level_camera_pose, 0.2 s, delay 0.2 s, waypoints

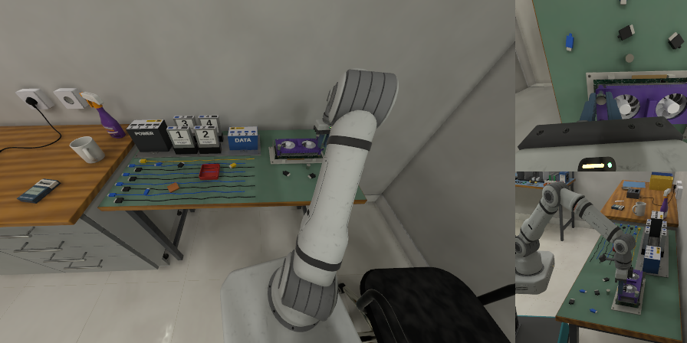R 304 497 650, 0 100 0, -100 0 -10, 17. Camera 590, 0 72 69, 100 0 0
R576624413500600500400500490017

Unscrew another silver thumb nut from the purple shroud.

R576624413500600500443501418000
